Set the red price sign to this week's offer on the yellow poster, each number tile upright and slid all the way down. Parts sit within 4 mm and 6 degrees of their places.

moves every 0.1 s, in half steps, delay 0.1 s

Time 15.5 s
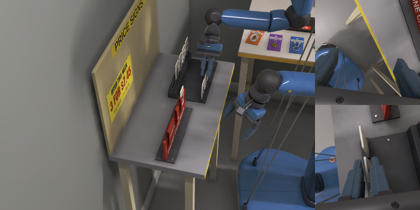C545 R535792582484583447404500529015e625743607 L553783501462593504445474580094e655734500

hold
hold
hold
R503492500
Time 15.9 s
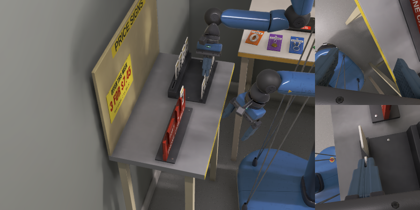C545 R535792582484583447404500529002e624743607 L553783501462593504445474580094e655734500

R503480500
R502468499
R502458499
R489454496
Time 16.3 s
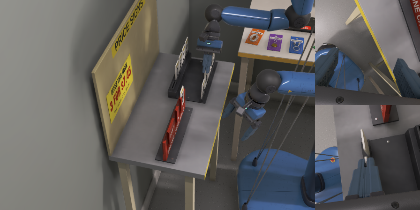C545 R535787582483583447404500529002e625743607 L553783501462593504445474580094e655734500

R469454488
R452452476
R444448464
R446440453
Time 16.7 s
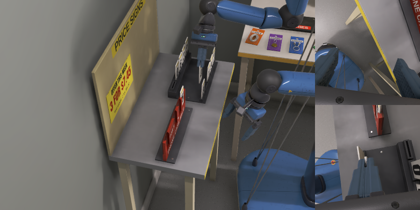C545 R528777578484583447404500529002e618743607 L553783501462593504445474580094e655734500

R451432447
R454430442
R458432439
R462446431
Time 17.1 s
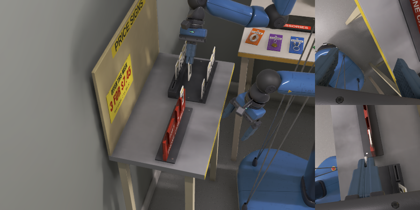C545 R517762566484583447404500529002e603741605 L553783501462593504445474580094e655734500

R465466419
R467484408
R470494405
R476510421
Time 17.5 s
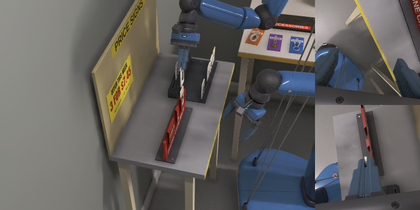C545 R509756547484583447404500529002e591737599 L553783501462593504445474580094e655734500

R484532447
R493542473
R499540496
R502528506
